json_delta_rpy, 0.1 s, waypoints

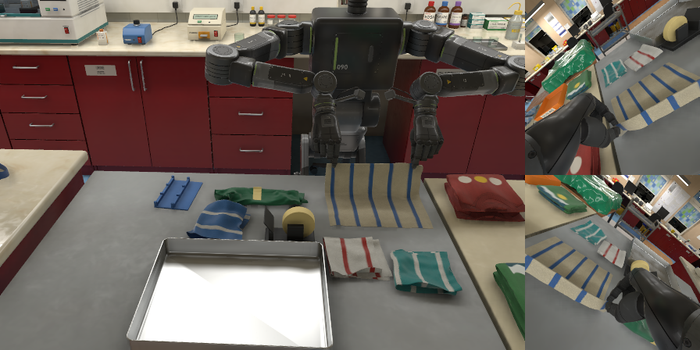R 444 -96 904, 7 8 -99, 100 0 7, 0, tips 15 41 124, 17 53 125, 7 45 63, -10 43 56, -22 42 51. L 442 136 903, 7 -8 -99, -100 0 -7, 0, tips 16 -41 124, 18 -55 125, 6 -45 62, -10 -43 56, -22 -42 51. Base. Camera 1567 -259 1520, -86 -3 -51, -3 100 0

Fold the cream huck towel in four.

{"right": {"position": {"x": 9.9, "y": 2.3, "z": -12.0}, "rotation": {"roll": -0.4, "pitch": 5.7, "yaw": 0.1}, "thumb": {"thumb_x": 2.2, "thumb_y": 15.9, "thumb_z": -6.2}, "index": {"index_x": 2.2, "index_y": -14.0, "index_z": -6.0}, "ring": {"ring_x": -0.1, "ring_y": 0.2, "ring_z": -0.2}, "little": {"little_x": 0.4, "little_y": 0.0, "little_z": 0.0}}, "left": {"position": {"x": 10.0, "y": 0.3, "z": -10.0}, "rotation": {"roll": 0.6, "pitch": 6.0, "yaw": -0.2}, "thumb": {"thumb_x": 1.2, "thumb_y": -15.7, "thumb_z": -6.1}, "index": {"index_x": 1.4, "index_y": 15.2, "index_z": -6.4}, "middle": {"middle_x": 0.0, "middle_y": -0.1, "middle_z": 0.0}, "ring": {"ring_x": -0.5, "ring_y": 0.5, "ring_z": 0.5}, "little": {"little_x": 0.6, "little_y": 0.8, "little_z": 0.3}}, "base": {"forward": -0.2, "left": 0.8, "turn_left": 0.0}}
